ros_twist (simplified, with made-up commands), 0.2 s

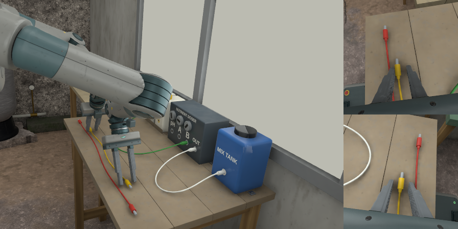R 475 -214 16, 1 -47 -88, -100 -2 0, 38. L 477 269 16, -1 47 -88, 100 1 0, 30. Base. Camera 144 -1018 591, 49 80 -34, 87 -49 9

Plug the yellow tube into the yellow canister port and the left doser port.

right_twist: {linear: {x: 0.001, y: 0.002, z: -0.001}, angular: {x: 0.00, y: 0.00, z: 0.00}}
right_gripper: {position: 0.000}
left_twist: {linear: {x: 0.001, y: 0.004, z: -0.003}, angular: {x: 0.00, y: 0.00, z: 0.00}}
left_gripper: {position: 0.000}
cmd_vel: {linear: {x: 0.000, y: 0.000}, angular: {z: 0.00}}
